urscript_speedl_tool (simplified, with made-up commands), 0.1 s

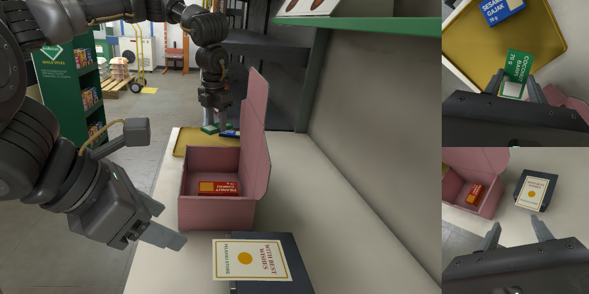R -62 259 275, 57 73 37, 55 0 -83, 63. L 6 307 780, 12 99 10, 67 -1 -74, 49. Base. Camera 405, 3 44 90, 100 -6 0

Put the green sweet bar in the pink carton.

right: speedl(in_tool([0.000, 0.000, 0.000, 0.00, 0.00, 0.00]), a=5)
right: rq_move(108)
left: speedl(in_tool([-0.186, 0.097, -0.087, -0.06, 0.05, 0.68]), a=5)
left: rq_move(148)
set_base([0.000, 0.000, 0.00])
